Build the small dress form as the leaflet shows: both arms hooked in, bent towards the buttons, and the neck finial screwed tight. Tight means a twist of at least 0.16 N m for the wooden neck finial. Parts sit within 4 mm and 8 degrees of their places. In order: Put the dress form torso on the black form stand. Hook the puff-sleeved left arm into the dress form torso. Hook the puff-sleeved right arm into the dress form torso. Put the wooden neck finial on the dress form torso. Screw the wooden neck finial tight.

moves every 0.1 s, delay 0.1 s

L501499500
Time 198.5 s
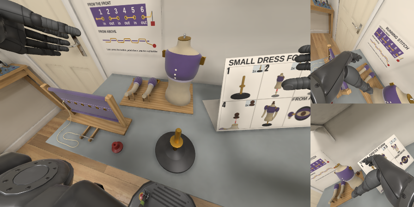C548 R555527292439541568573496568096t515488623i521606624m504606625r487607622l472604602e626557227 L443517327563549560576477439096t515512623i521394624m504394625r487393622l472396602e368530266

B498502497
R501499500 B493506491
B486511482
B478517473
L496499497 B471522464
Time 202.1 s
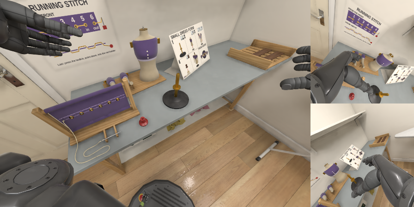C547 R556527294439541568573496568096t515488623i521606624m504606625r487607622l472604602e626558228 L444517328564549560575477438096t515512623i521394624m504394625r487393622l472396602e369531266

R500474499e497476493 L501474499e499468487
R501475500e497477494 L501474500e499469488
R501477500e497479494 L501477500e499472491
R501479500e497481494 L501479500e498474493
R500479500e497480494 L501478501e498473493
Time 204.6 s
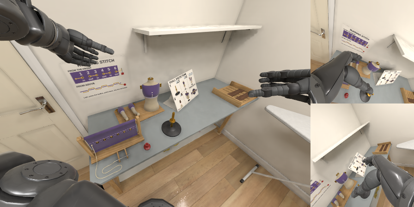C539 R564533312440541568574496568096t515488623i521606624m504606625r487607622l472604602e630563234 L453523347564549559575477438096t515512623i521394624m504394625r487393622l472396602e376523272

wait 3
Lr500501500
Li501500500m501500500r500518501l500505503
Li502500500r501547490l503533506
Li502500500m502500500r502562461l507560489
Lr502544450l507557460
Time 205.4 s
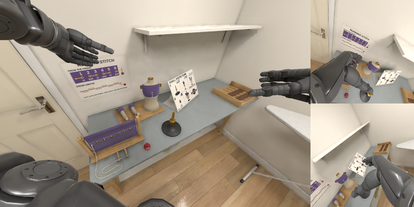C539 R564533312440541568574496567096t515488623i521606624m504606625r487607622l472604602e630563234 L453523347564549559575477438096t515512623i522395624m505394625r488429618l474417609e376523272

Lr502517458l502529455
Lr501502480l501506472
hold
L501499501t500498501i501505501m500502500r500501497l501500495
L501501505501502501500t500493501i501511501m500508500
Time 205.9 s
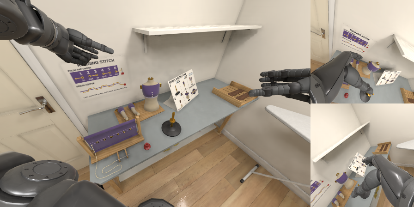C539 R564533312440541568574496568096t515488623i521606624m504606625r487607622l472604602e630563234 L453523347564549559575477438096t515512623i523395624m506394625r490460567l479462563e376523272

L502503509502505503500t500489501i500514501m500512500
L502506516504510504500t500487501i500510500m500512500
L502509523506514505500t500495500i500504500m500505500
L503511527506516506500t500495500i500502500m500505500
L504511529507516508500t500496500i500502500m500502500
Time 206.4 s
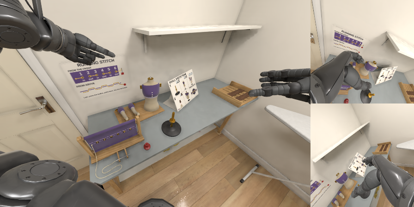C539 R564533312440541568574496568096t515488623i521606624m504606625r487607622l472604602e630563234 L453526355570550551565486425076t515499624i524410626m506407625r490460566l479461560e374531279

L506511529507516508500t500486500i499507500m500507499r500499498l500499498
L507512529507516509500t500498500i500501500m500501500r500499500l500499500
L508512530506516509500t500502500i500498500r500500501
L509512531506516510500l500500501
L509513532507515511500
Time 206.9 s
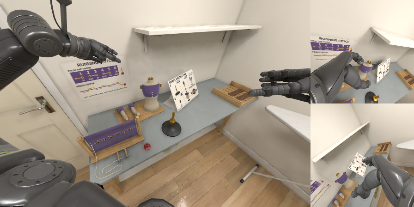C539 R564533312440541568574496567096t515488623i521606624m504606625r487607622l472604602e630563234 L456533369574556536541503409068t515494625i524412626m506411625r490460566l479460559e374546290

L510513533507514512500e520544545
L512514533506514512500e528544546
L514513533506514513500e531532541
L515515533506513514500
L516514533506511515500
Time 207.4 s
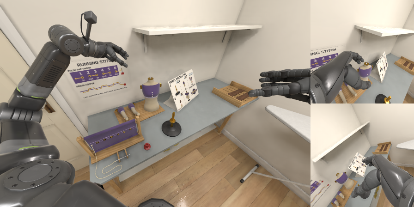C539 R564533312440541568574496567096t515488623i521606624m504606625r487607622l472604602e630563233 L462541386569569523513520403070t515495625i524411626m506410625r490460566l478461560e385565310

L517515533507511515500
L517514533507511516500
L518515533507510516500
L518515533507509516500
L519515533507508517500
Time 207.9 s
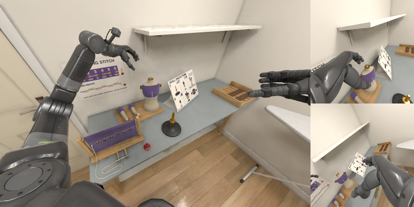C539 R564533312440541568574496567096t515488623i521606624m504606625r487607622l472604602e630563233 L470551404551584519486530406070t515495625i524411626m506410625r490460566l478461560e401570325

L519515533507508517500
L519515532506507517500
L519516533507507517500
L519515533507507517500
L519516532507508517500
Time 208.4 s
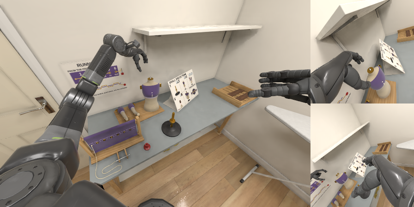C539 R564533312440541568574497567096t515488623i521606624m504606625r487607622l472604602e630563233 L479560422527594523463532413070t515495625i524411626m506410625r490460566l478461560e419567335

L519518533507508517500
L518523533507507517500
L515529530506506514500
L511534525505505511500
L505531516
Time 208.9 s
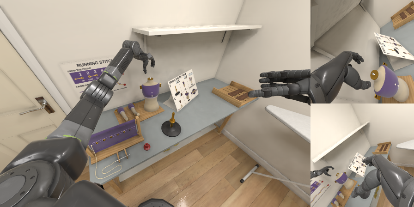C539 R564533312440541568574497567096t515488623i521606624m504606625r487607622l472604602e629563233 L487573439503595530443527422070t515495625i524411626m506410625r490460566l478461560e438562341

L501524508502500502500
L498514502
L499505500501500500500
hold
L500499499
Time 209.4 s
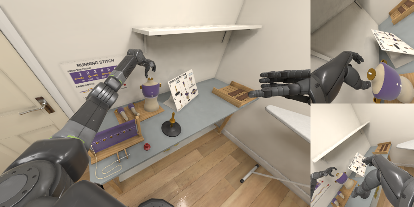C539 R564533312440541568574496568096t515488623i521606624m504606625r487607622l472604602e630563233 L488582443500595532441526424070t515495625i524411626m506410625r490460566l478461560e443564341

hold
hold
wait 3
L499498498
L499498497
hold
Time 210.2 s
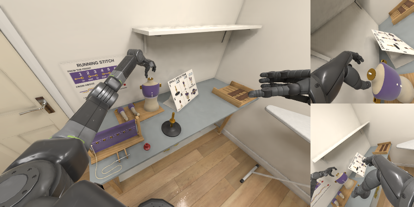C539 R564533312440541568574497568096t515488623i521606624m504606625r487607622l472604602e630563233 L488582443500595532441526424070t515495625i524411626m506410625r490460566l478461560e443564341

L499498498
hold
hold
L500504499t500499500i500501500m500502500
L500511500t500496500i500504500m500505500
L500519501
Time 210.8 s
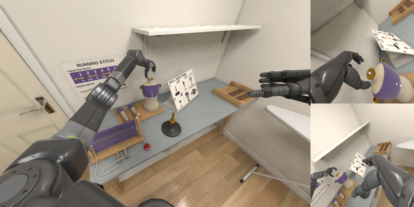C539 R564533312440541568574497568096t515488623i521606624m504606625r487607622l472604602e630563233 L488583442500595532441526424069t515495625i524411626m506411625r490460566l478461560e442565341

L501523501t500496500i500504500m500504500
L501523501t500497500i500501500
L500518501t500486499i500507500m500507499r500499498l501500498
L500514500t500499500i500501500m500501500r500499500l501500500
L500511500r500500501
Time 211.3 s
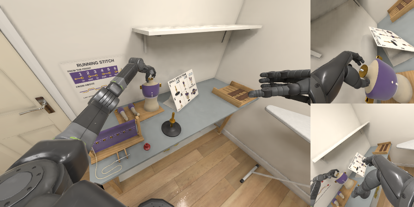C539 R564533312440541568574497568096t515488623i521606624m504606625r487607622l472604602e630563233 L488594444500595532441526424051t515485624i524418626m506419625r490459565l479461559e443570340

Li500498500
L500501499
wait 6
Lt500495500i500505500m500505500
hold
L500499499t500495500i500505500m500505500
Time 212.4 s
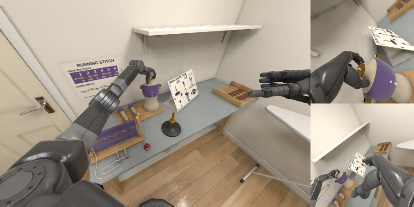C539 R564533312440541568574497568096t515488623i521606624m504606625r487607622l472604602e630563233 L488596444500595532441526424056t515489625i524418626m506418625r490460566l479461560e443571340

Lt500496500i500505500m500505500
Lt500501500i500505500m501500500
Li500502500m500499500
Lt501486498i499506499m500507498r500500498l500500499
Lt502471493i499512497m499514496r500500497l500500497
Lt503462489i498519495m499519494
Lr500500497l500500497
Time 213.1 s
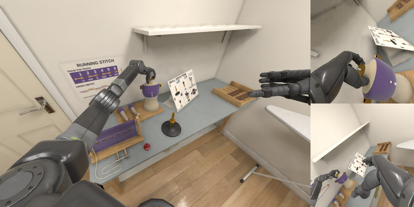C539 R564533312440541568574497568096t515488623i521606624m504606625r487607622l472604602e630563233 L488597444500595532441526424045t515484624i523424625m506423625r490460565l479461558e444571340

L500497499t503464489i498520495m500520494r500500497
L500496499r500500497l501499498
L499492499r500500497l501499498
L499487499
L500480498t503463488r500500497l500500498
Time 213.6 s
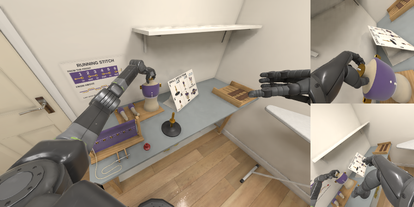C539 R564533312440541568574497568096t515488623i521606624m504606625r487607622l472604602e630563232 L488596444500595532441525423044t515483624i524426625m506424625r490460560l479460555e444571340

L501475497
L500470497t502462488i498518496m500518494r500499498l500500498
L501469498
L500474498
L500479498r499499499l500499499
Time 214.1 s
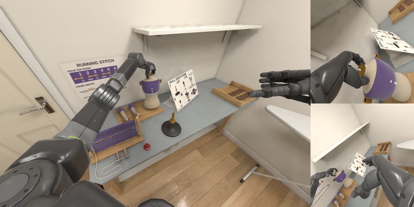C539 R564533311440541568574497568096t515488623i521606624m504606625r487607622l472604602e630563232 L488585444500595532441526424044t515484625i524426625m506425625r491459557l479460552e445565341

L500484498
L500488498
Lr500498499
hold
hold
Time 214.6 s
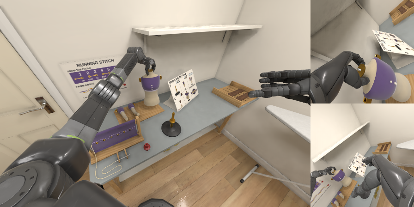C539 R564533312440541568574497568096t515488623i521606624m504606625r487607622l472604602e630563232 L488579444500595532441526424044t515484625i524426625m506425625r490458556l478459551e446561341

hold
L501496497
L501495495
L502493493e495500499
L503492490e492501499
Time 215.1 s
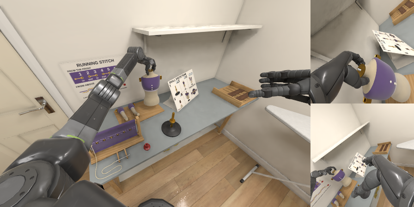C539 R564533311440541568574497568096t515488623i521606624m504606625r487607622l472604602e630563232 L489579443500595532441526424044t515484625i524426625m506425625r490457556l478459551e445562341

L506488485e491501500
L509485480500499500500
L513481473
L516478468500499500500
L519474463500498500500
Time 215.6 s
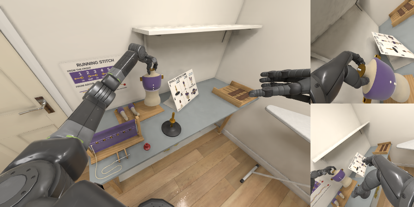C539 R564533311440541568574497568096t515488623i521606624m504606625r487607622l472604602e630563232 L492574436500595532442526423043t515484625i524426625m506425625r490457556l478459551e440563341

L521472460
L524470458499498500500
L525469457499497500500
L528469456499497501500
L529469457500496501500
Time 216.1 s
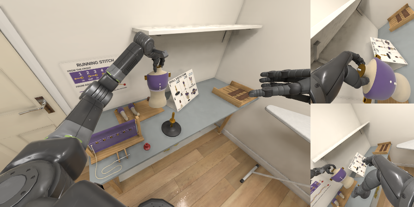C539 R564533312440541568574497568096t515488623i521606624m504606625r487607622l472604602e630563233 L504561416499595532445526421043t515484625i524426625m506425625r490457556l478459551e438562341

L531471457500495500500e522482503
L531473459499494500500e524481502
L530477463499493501500e528482500
L529482466499492501500e531484499
L526490471500492501500e527490498
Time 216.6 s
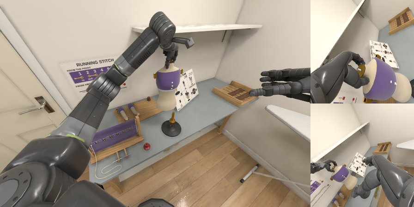C539 R564532312440541568574497568096t515488623i521606624m504606625r487607622l472604602e629563233 L519547396495595531452525416044t515484625i524426625m506425625r490457556l478459551e448554342

L522494475500493500500e524491498
L516500481500494500500
L511503486499495500500
L506505491499497501500
L503503495500498500500
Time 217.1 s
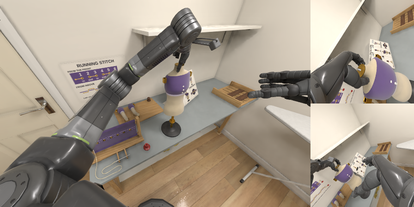C539 R564534312439541568574497568096t515488623i521606624m504606625r487607622l472604602e629563233 L529548384491595529463524410043t515484625i524426625m506425625r490457556l478459551e459552341

L501502497
hold
hold
hold
hold
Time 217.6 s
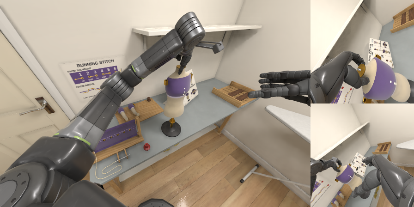C539 R564534312440541568574497568096t515488623i521606624m504606625r487607622l472604602e629563232 L531550383490595529464524410043t515484625i524426625m506425625r490457556l478459551e461553341

L498498499
L497498499
hold
hold
hold
